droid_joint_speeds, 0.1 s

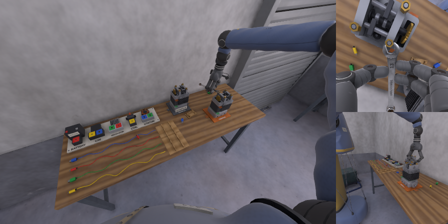R joints 104 41 -119 80 -73 15 -3, 880 -391 199, -3 2 -100, -67 74 3, 10, tips 0 -17 158, 15 15 159, -15 15 159. Torso joints 766. Base. Head -4 47. Camera 137 -12 800, 67 -4 -74, -6 -100 0

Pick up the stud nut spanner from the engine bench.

[0.00, 0.03, 0.00, 0.01, 0.00, -0.01, -0.02, 1.00, 0.000, 0.000, 0.000, 0.000, 0.000, 0.000, 0.000, 0.000, 0.000, 0.000, 0.000, 0.000, 0.00, 0.00, 0.00]
